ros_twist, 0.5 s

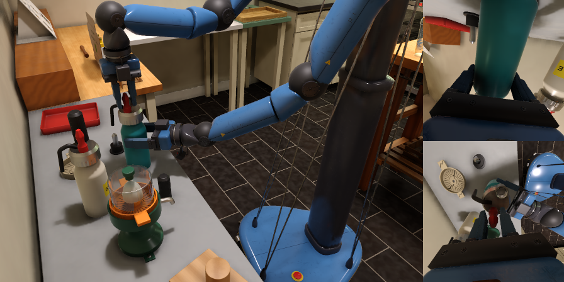R 649 -10 238, 0 0 -100, -99 -17 0, 29. L 644 -29 115, 92 -39 -8, 39 92 0, 75. Base. Camera 635 835 640, -22 -80 -55, -96 27 -1

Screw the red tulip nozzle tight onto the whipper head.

right_twist: {linear: {x: 0.001, y: 0.000, z: -0.001}, angular: {x: 0.00, y: 0.00, z: 0.09}}
right_gripper: {position: 0.014}
left_twist: {linear: {x: 0.000, y: 0.000, z: 0.000}, angular: {x: 0.00, y: 0.00, z: 0.00}}
left_gripper: {position: 0.065}
cmd_vel: {linear: {x: 0.000, y: 0.000}, angular: {z: 0.000}}
